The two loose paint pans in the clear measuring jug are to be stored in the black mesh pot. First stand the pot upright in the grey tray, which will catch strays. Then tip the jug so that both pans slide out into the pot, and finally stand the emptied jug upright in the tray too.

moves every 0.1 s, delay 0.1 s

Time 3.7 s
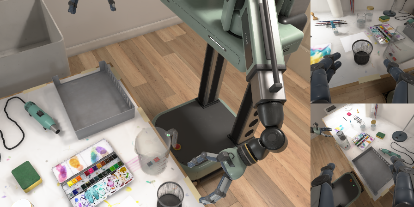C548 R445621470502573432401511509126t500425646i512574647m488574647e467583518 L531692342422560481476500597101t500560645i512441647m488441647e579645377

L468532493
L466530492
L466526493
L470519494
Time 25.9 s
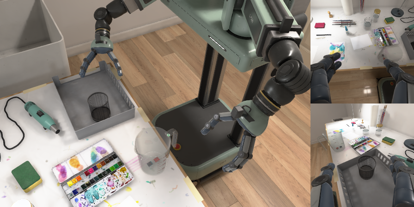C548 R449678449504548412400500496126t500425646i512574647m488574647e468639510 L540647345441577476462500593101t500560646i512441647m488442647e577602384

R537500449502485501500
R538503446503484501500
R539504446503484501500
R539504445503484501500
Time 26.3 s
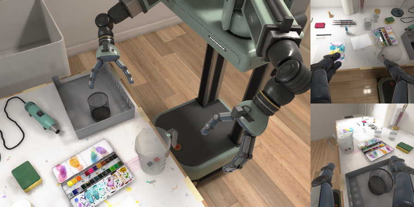C548 R462679432518551416402499478126t500425646i512574647m488574647e471639494 L540647345441577476462500593101t500560646i512441647m488442647e577602384

R539504446503484500500
R538504447503485500500
R536504450503486500500
R531503456502488501500
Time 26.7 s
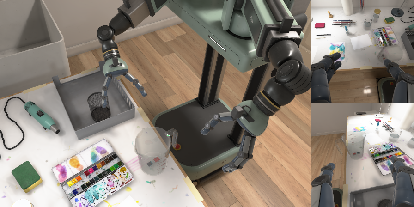C548 R475681414533554422408500461126t500425646i512574647m488574647e473639475 L540647345441577476462500593101t500560646i512441647m488442647e577602384

R525502464502490501500
R518501474501492500500
R513501483501495500500
R507500491500497500500
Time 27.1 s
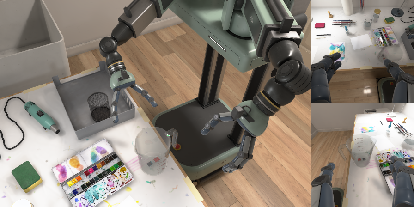C548 R484682402541556428413500451126t500425646i512574647m488574647e474640464 L540647345441577476462500593101t500560646i512441647m488442647e577602384

hold
R501499499
hold
hold
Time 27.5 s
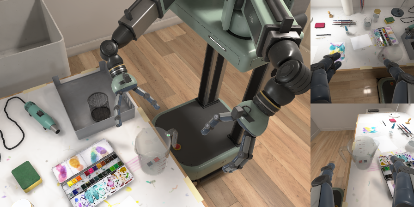C548 R485682401542556429414500449126t500425646i512574647m488574647e475640463 L540647345441577476462500593101t500560646i512441647m488442647e577602384

hold
R501504498
R503510495
R507521489
R511530483500501500500
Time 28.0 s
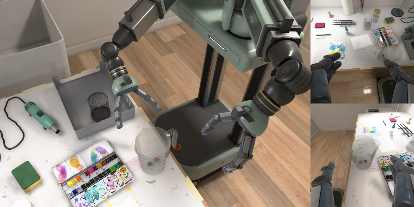C548 R486685399542556429414500449126t500425646i512574647m488574647e475642461 L540647345441577476462500593101t500560646i512441647m488442647e577602384

R514536477
R518538472500502500500
R519533469
R520526467
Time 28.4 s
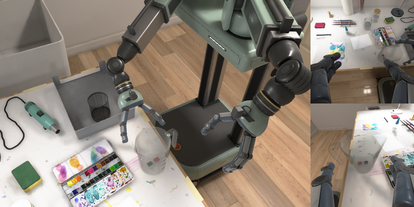C548 R492697390541556428413500450126t500425646i512574647m488574647e480653453 L540647345441577476462500593101t500560646i512441647m488442647e577602384

R518516470
R515510474
R511504481
R507502488
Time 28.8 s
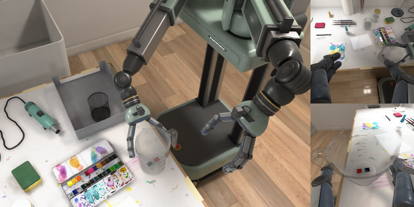C548 R497702381541556428413500451126t500425646i512574647m488574647e484657445 L540647344441577476462500593101t500560646i512441647m488442647e577602384

R504500494
hold
hold
hold
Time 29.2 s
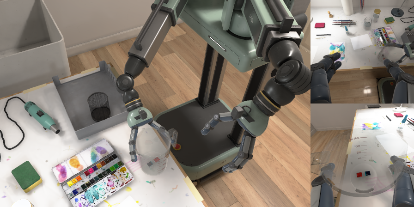C548 R498702379541556428413500451126t500425646i512574647m488574647e485657443 L540647344441577476462500593101t500560646i512441647m488442647e577602384

Rt500505500i500494500m500494500
Rt500512500i500499500m500488500
Rt500512500m500489500
Rt500509500i500501500m500494500
Rt500499501i500494501m500501501
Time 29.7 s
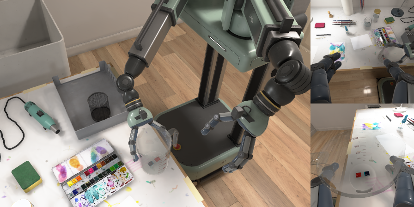C548 R498702379541556428413500451116t500436646i512573647m488565647e485657443 L540647344441577476462500593101t500560646i512441647m488442647e577602384

Rt500504502i500489502m500496502
Rt500510504i500486503m500490503
Rt500513503i500489502
Rt500514502i500489502m500491501
R499495500
R499489501i500488502m500491501
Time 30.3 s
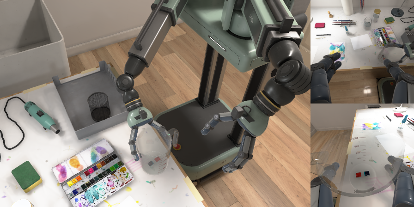C548 R498702379541556428413500451113t500436647i512568647m488563648e485657443 L540647345441577476462500593101t500560646i512441647m488442647e577602384

R498477503500501499500
R496467507501501498500
R493459514502502495500
R490455520503502492500
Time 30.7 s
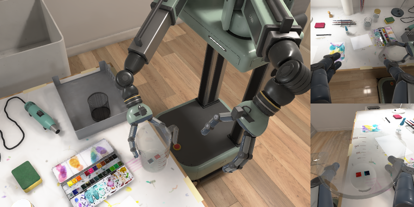C548 R498695380541556428413501452113t500436647i512568647m488563647e484649445 L540647344441577476462500593101t500560646i512441647m488442647e577602384

R487460526504504488500
R485468530505505485500
R484479532506506482500
R484488533507506480500
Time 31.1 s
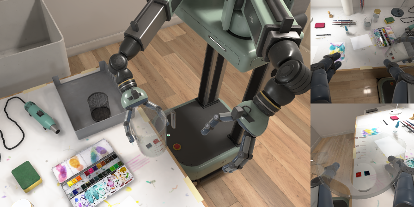C548 R494682389545554428411516456113t500436647i512568647m488563647e479641453 L540647344441577476462500593101t500560646i512441647m488442647e577602384

R484494533508506479500
R483497533508507479500
R483498533508507479500
R483498533508507479500
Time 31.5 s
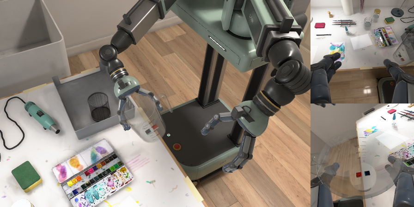C548 R488680400552548429415540466113t500436647i512568647m488564647e471643462 L540647344441577476462500593101t500560646i512441647m488442647e577602384

R483498533508507479500
R483498533508507478500
R484498534508507478500
R484498534508507478500
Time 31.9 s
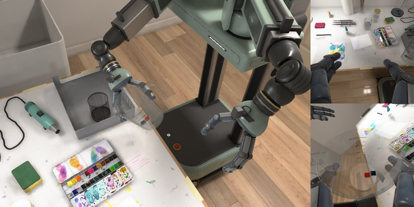C548 R483680411557541429426563477113t500436647i512568647m488564647e465646472 L540647345441577476462500593101t500560646i512441647m488442647e577602384

R484498534508507479500
R484498533508507479500
R484498533508507479500
R483498533508507479500
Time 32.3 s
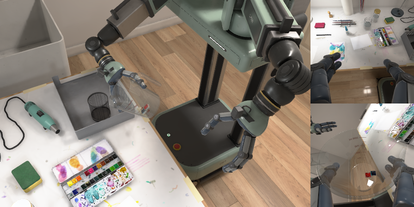C548 R478679422560533427442581489113t500436647i512568646m488564647e459649482 L540647345441577476462500593101t500560646i512441647m488442647e577602384

R484498534508507479500
R484498533508507479500t500511502i500486503m500489502
R486498530507506480500
R487499526506505483500
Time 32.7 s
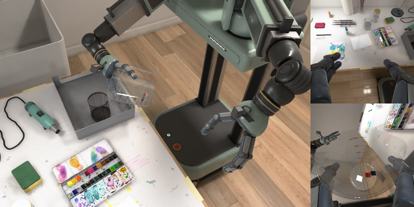C548 R473678433561525425463593502113t500436647i512568647m488564647e454653492 L540647345441577476462500593101t500560646i512441647m488442647e577602384

R491499520505504487500
R493499514503503491500
R496499508502501495500
hold
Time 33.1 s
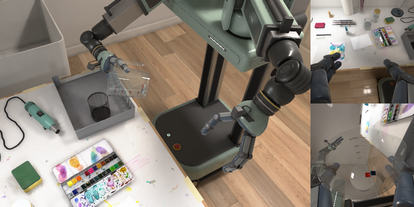C548 R470678439561520423477597508113t500436647i512568647m488564647e452655497 L540647345441577476462500593101t500560646i512441647m488442647e577602384

hold
R500499500
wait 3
R498499500500500498500
R495499500500500495500
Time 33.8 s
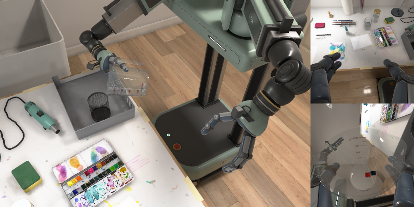C548 R469678440561520423478597508113t500436647i512568647m488564647e452655497 L540647345441577476462500593101t500560646i512441647m488442647e577602384

R490499500501500490500
R485499499501500486500
R482498498502500482500
R480498498502500481500
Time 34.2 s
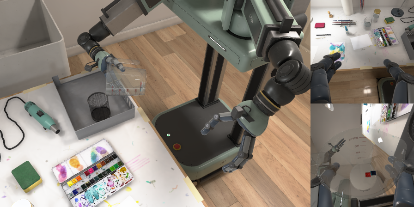C548 R466678440563514424490599509113t500436647i512568647m488564647e447659496 L540647345441577476462500593101t500560646i512441647m488442647e577602384

R482497499502500481500
R484497499502500482500
R487496499502500484500
R489495499501500485500
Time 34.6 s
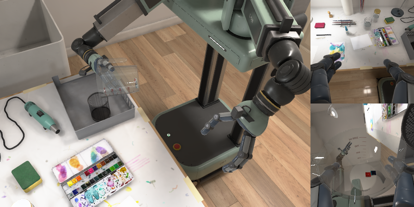C548 R460677439565502424511599512113t500436647i512568647m488564647e440665495 L540647345441577476462500593101t500560646i512441647m488442647e577602384

R489495499501500486500
R490495499501500486500
R489496499501500486500
R490496500501500486500
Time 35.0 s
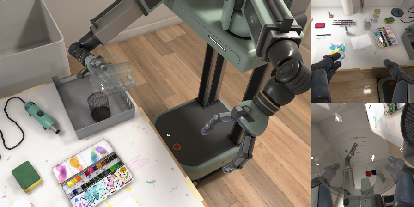C548 R457675438564492424527595513113t500436647i512568647m488564647e437668494 L540647345441577476462500593101t500560646i512441647m488442647e577602384

R489497500501500486500
R489497499502501486500
R490498499502500487500
R491498499501500488500
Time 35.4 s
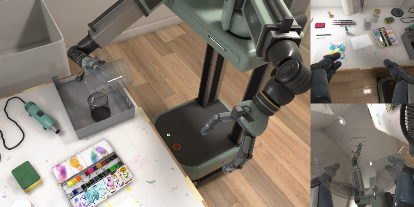C548 R453674438562483423542589515113t500436647i512568647m488564647e435672494 L540647345441577476462500593101t500560646i512441647m488442647e577602384

R493498500500500491500
R495498500500500494500
hold
R499499500
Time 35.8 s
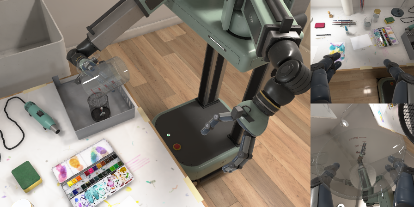C548 R451674438560478423551585515113t500436647i512568647m488564647e434675494 L540647345441577476462500593101t500560646i512441647m488442647e577602384

Ri500485504
hold
hold
R499499502500500502500
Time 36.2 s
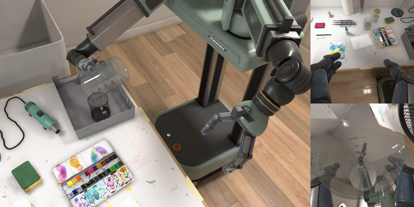C548 R451674438560477423551584515113t500436647i512568647m488563647e434675494 L540647345441577476462500593101t500560646i512441647m488442647e577602384

R498499503500500504500
R495499506500501509500
R493499508500501513500
R490498511499501518500
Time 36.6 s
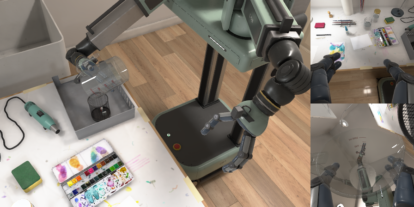C548 R450674439561481423546588515113t500436647i512568647m488563647e432672495 L540647345441577476462500593101t500560646i512441647m488442647e577602384

R489498513499500521500
R488499514499500523500
R488499514499500524500
R488499514499501524500
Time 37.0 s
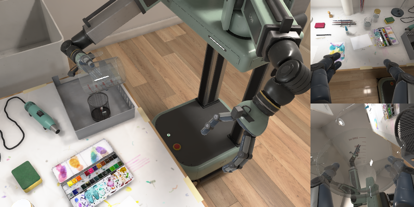C548 R446674443563496423524596514113t500436647i512568647m488563647e428665499 L540647345441577476462500593101t500560646i512441647m488442647e577602384

R488498514498501524500
R488498515499501524500
R488498515499500524500
R489499515499500524500
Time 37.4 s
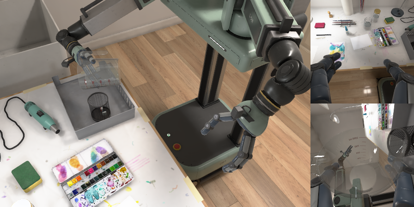C548 R442675448561512422496599513113t500436647i512568647m488563647e427656503 L540647345441577476462500593101t500560646i512441647m488442647e577602384

R489499514499501524500
R489499514499501524500
R489499514499501524500
R490499514499500524500
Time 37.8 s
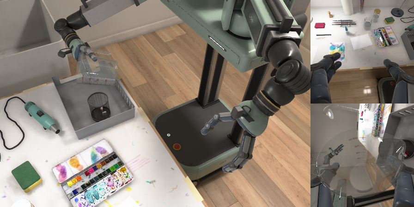C548 R439675453555528421469594512113t500436647i512568647m488563647e428648508 L540647345441577476462500593101t500560646i512441647m488442647e577602384

R491499513499500524500
R491499512499501524500
R492500511499501524500
R493500510499501524500
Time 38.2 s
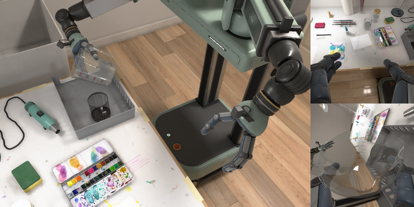C548 R435675457545541421444582511113t500436647i512568647m488563648e432642512 L540647345441577476462500593101t500560646i512441647m488442647e577602384

R493500510499500524500
R493500510498500524500
R493501510499501524500
R493501510499501524500
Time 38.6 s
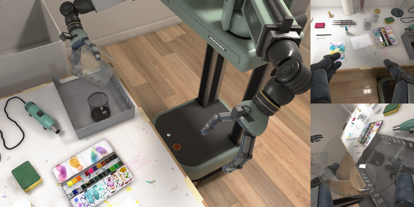C548 R433676460531551420423563510113t500436647i512568647m488563648e437637515 L540647345441577476462500593101t500560646i512441647m488442647e577602384

R494501510499501524500
R494502510499501524500
R494504509499501523500
R494510509499501522500
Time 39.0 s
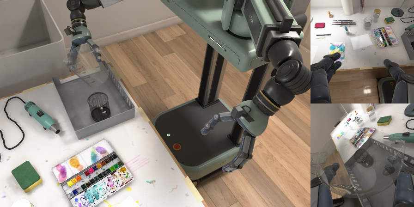C548 R430677463515557419409539510113t500435647i512568647m488563648e445635519 L540647345441577476462500593101t500560646i512441647m488442647e577602384

R495518508499501521500
R496529507499500520500
R497537506499500518500
R497542505499500516500
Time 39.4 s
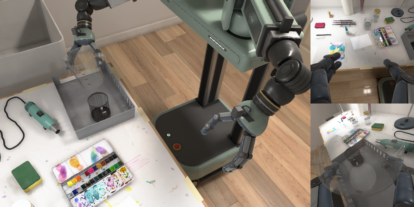C548 R428684466501557418402516510113t500435647i512567647m488563648e451642521 L540647345441577476462500593101t500560646i512441647m488442647e577602384

R498541504499501513500
R499535503500501509500
R499527502500501506500
R500517501
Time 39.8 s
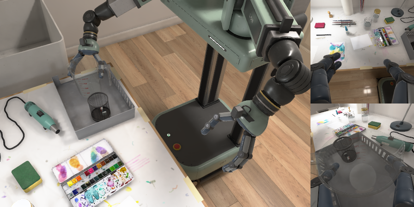C548 R427697467492556418401502511113t500435647i512567647m488563648e454652522 L540647345441577476462500593101t500560646i512441647m488442647e577602384

R500510501
R500504500
hold
R500500500
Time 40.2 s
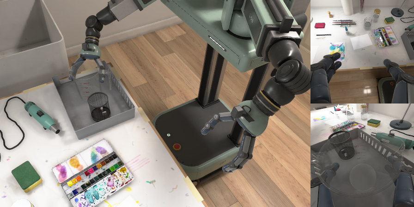C548 R427701467491556418401500511113t500435647i512567647m488563648e454655522 L540647345441577476462500593101t500560646i512441647m488442647e577602384

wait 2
Rt500506501i500493501m500495501
Rt500499500i500500501m500500501
Rt500498500i500502500m500502500
Rt500496500i500504500m500504500
Rt500492500i500504500m500508500
Rm500508499
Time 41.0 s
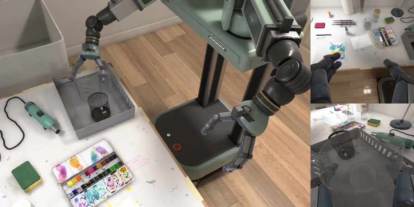C548 R427701467491556418401500511123t500430646i512572647m488568648e454655522 L540647345441577476462500593101t500560646i512441647m488442647e577602384

Rm500506499
hold
R500499502i500501499
R500498506
R501496514
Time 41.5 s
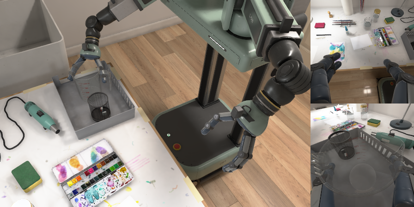C548 R427701467491556418401500511126t500425646i512573647m488573647e454655523 L540647345441577476462500593101t500560646i512441647m488442647e577602384

R502494523
R503488531t500500499
R504480536
R504469537
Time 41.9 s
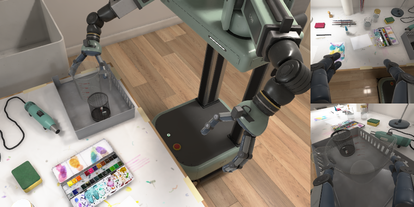C548 R428698475491556418401500511126t500425646i512574646m488573647e456652530 L540647345441577476462500593101t500560646i512441647m488442647e577602384

R504457536
R503451532
R503449527
R502456521
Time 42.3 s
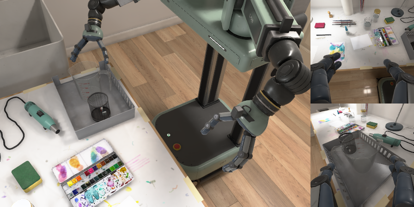C548 R429685487490556418401500512126t500425645i512574646m488573647e458639539 L540647345441577476462500593101t500560646i512441647m488442647e577602384

R501467515
R500479509
R500489505
hold
